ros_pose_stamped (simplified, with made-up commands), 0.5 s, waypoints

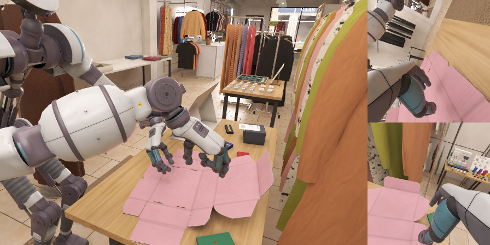R 860 -217 214, -2 29 -96, 97 -22 -8, 55, tips 22 7 153, 21 109 154, 8 54 93. L 683 -11 57, 58 -7 -81, 5 100 -6, 49, tips 21 -23 153, 30 -93 154, 6 -93 154. Base. Camera 918 -781 581, -20 90 -38, 97 23 4
right_pose: {position: {x: 0.8595, y: -0.2168, z: 0.2145}, orientation: {x: -0.776, y: -0.613, z: -0.085, w: 0.121}}
right_gripper: {position: 0.0547}
right_thumb: {thumb_x: 0.0217, thumb_y: 0.0067, thumb_z: 0.1533}
right_index: {index_x: 0.0214, index_y: 0.1093, index_z: 0.1545}
right_middle: {middle_x: 0.0084, middle_y: 0.0543, middle_z: 0.0927}
left_pose: {position: {x: 0.6829, y: -0.0106, z: 0.0574}, orientation: {x: 0.014, y: 0.952, z: -0.033, w: 0.304}}
left_gripper: {position: 0.0493}
left_thumb: {thumb_x: 0.0208, thumb_y: -0.0232, thumb_z: 0.1530}
left_index: {index_x: 0.0297, index_y: -0.0929, index_z: 0.1544}
left_middle: {middle_x: 0.0058, middle_y: -0.0931, middle_z: 0.1542}
base: {forward: 0.0000, left: 0.0000, turn_left: 0.000}

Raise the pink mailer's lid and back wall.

right_pose: {position: {x: 0.9028, y: -0.2487, z: 0.1390}, orientation: {x: -0.748, y: -0.478, z: -0.154, w: 0.434}}
right_gripper: {position: 0.0548}
right_thumb: {thumb_x: 0.0220, thumb_y: 0.0066, thumb_z: 0.1530}
right_index: {index_x: 0.0218, index_y: 0.1102, index_z: 0.1552}
right_middle: {middle_x: 0.0085, middle_y: 0.0541, middle_z: 0.0923}
left_pose: {position: {x: 0.6820, y: -0.0135, z: 0.0144}, orientation: {x: -0.025, y: 0.905, z: -0.047, w: 0.421}}
left_gripper: {position: 0.0520}
left_thumb: {thumb_x: 0.0209, thumb_y: -0.0222, thumb_z: 0.1530}
left_index: {index_x: 0.0297, index_y: -0.0936, index_z: 0.1543}
left_middle: {middle_x: 0.0058, middle_y: -0.0937, middle_z: 0.1542}
base: {forward: 0.0001, left: 0.0001, turn_left: 0.000}
